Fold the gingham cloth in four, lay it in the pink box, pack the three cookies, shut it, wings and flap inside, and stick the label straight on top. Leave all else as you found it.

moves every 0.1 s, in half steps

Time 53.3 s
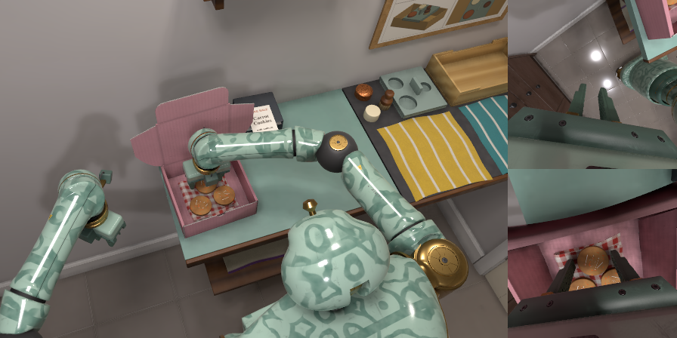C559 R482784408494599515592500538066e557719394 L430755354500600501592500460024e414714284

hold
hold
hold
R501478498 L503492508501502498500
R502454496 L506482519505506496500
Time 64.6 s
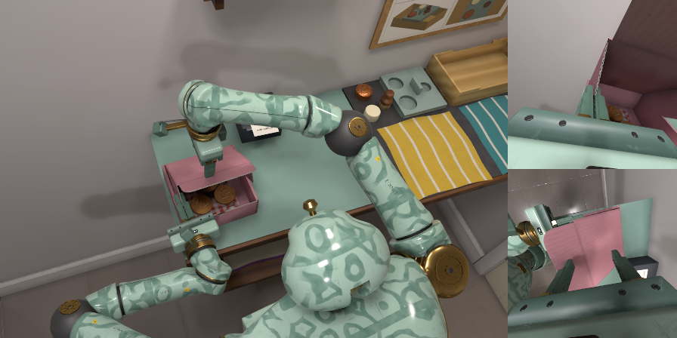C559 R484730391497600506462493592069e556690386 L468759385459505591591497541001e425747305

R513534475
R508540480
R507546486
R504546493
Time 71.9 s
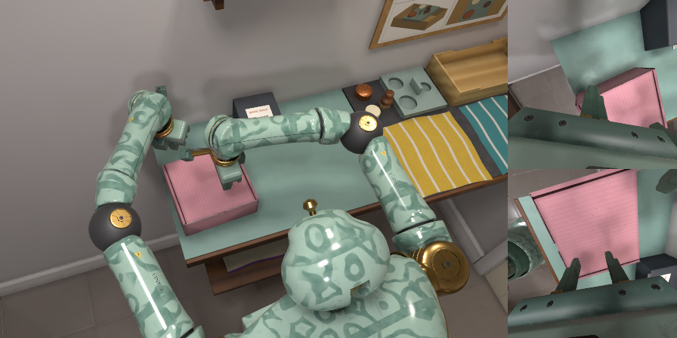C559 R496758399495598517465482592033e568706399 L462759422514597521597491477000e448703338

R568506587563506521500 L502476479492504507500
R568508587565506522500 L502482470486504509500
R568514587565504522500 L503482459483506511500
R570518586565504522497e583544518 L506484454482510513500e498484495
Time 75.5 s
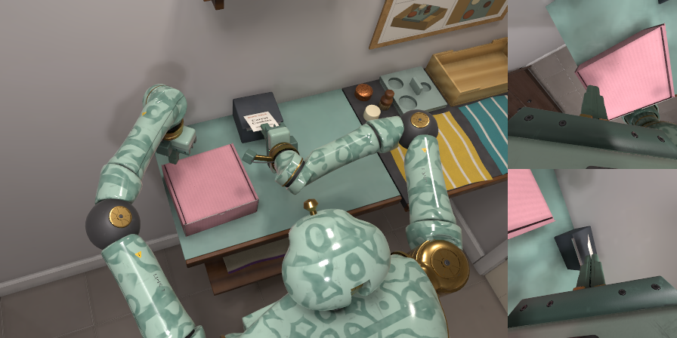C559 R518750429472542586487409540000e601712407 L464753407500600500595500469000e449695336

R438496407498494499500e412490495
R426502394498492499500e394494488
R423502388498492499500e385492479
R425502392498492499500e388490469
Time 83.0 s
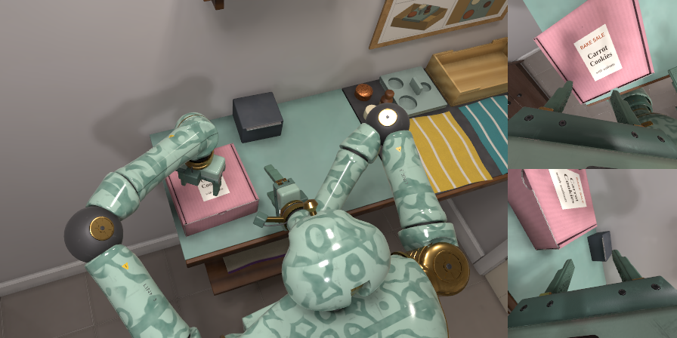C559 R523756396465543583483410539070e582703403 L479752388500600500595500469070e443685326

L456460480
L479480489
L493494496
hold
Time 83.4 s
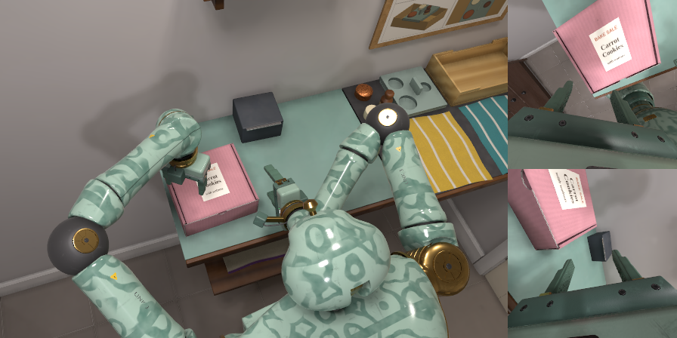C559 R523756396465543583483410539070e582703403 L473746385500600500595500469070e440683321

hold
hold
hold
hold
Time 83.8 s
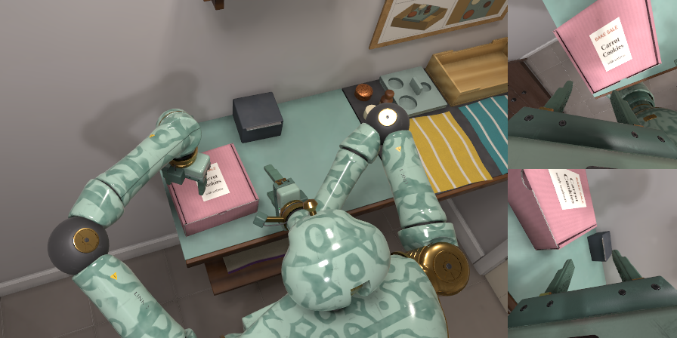C559 R523756396465543583483410539070e582703403 L473747385500600500595500469070e440683321

hold
hold
hold
hold
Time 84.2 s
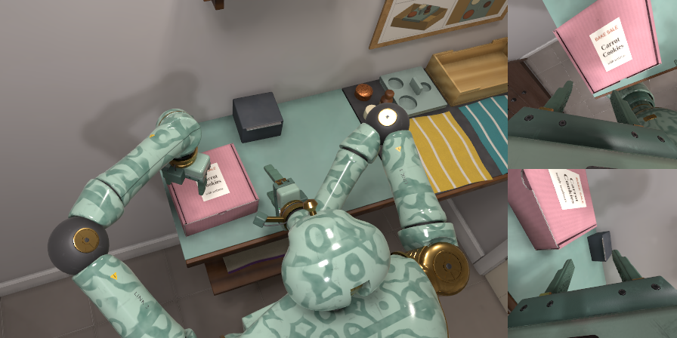C559 R523756396465543583483410539070e582703403 L473747385500600500595500469070e440683321

done
